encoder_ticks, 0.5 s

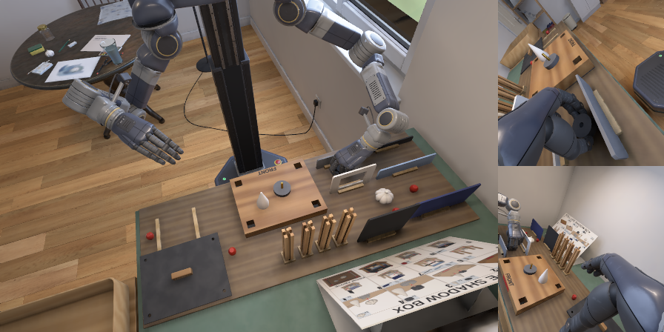R joints 77 47 -42 110 91 -94 -17, 410 -274 1157, 13 39 -91, 78 53 34, 96, tips 15 -12 123, 21 106 124, 4 106 125, -13 107 122, -28 104 102. L joints 58 59 -88 66 98 -76 -88, 473 253 876, 0 0 -100, 1 100 0, 34, tips 15 -23 124, 24 -72 125, 6 -72 125, -10 -40 64, -21 -39 58. Torso joints 667. Base. Camera 953 -127 1708, -59 7 -80, 27 95 -12
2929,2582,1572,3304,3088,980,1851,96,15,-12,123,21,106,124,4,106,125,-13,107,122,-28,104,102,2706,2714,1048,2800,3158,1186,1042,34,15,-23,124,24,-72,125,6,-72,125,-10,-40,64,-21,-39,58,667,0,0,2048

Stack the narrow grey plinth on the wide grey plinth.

2930,2581,1572,3304,3088,980,1850,96,15,-12,123,21,106,124,4,106,125,-13,107,122,-28,104,102,2742,2741,1064,2890,3152,1189,1155,18,16,-35,121,23,-63,123,6,-65,123,-10,-40,59,-21,-40,54,667,0,0,2048
